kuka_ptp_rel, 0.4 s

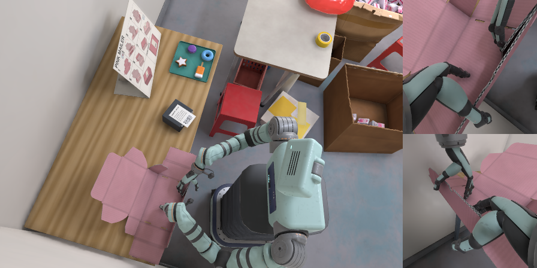R joints 13 15 -22 115 57 -79 51, 411 -31 837, -13 56 -82, 96 27 3, 60, tips 13 3 105, 18 76 105, 3 76 105. L joints 44 16 -30 91 72 -122 56, 477 75 835, -33 20 -92, -80 46 39, 81, tips 13 7 102, 18 -88 105, 3 -100 102. Torso joints 253. Base. Camera 473 256 2380, -7 -35 -93, -100 -3 8

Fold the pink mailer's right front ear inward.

R: PTP_REL {A1 -1.55, A2 5.44, A3 3.31, A4 -1.12, A5 5.99, A6 10.41, A7 -14.00}
R: GRIP(57.1)
L: GRIP(80.1)
L: SET_middle({middle_x 0.7, middle_y 8.8, middle_z 3.6})
